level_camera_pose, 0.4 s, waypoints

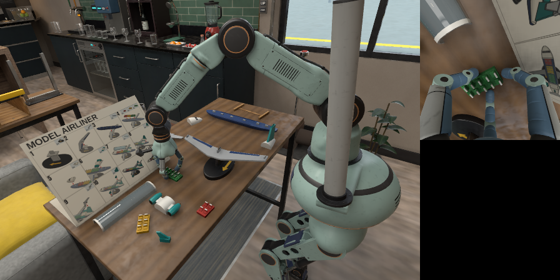R -197 615 747, 0 100 -1, 12 1 99, 49, tips 0 -32 147, 28 16 146, -28 16 146. Base. Camera 631, -3 54 84, 100 5 0
R451654437500600499512501599049t500500500i500500500m500500500 B500500500

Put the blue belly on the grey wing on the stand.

R452636439499600499513501599065t500488500i511506500m489506500
